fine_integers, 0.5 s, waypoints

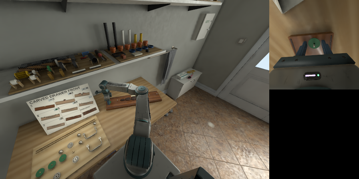R 631 -120 36, -1 1 -100, 87 -50 -1, 50. Base. Camera -14 94 764, 55 -50 -67, -67 -74 0
63052,-11992,3632,-27141,-15655,26,4988,0,0,0

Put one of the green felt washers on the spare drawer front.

62972,-11661,5908,-27140,-15663,31,4988,-2,-1,2
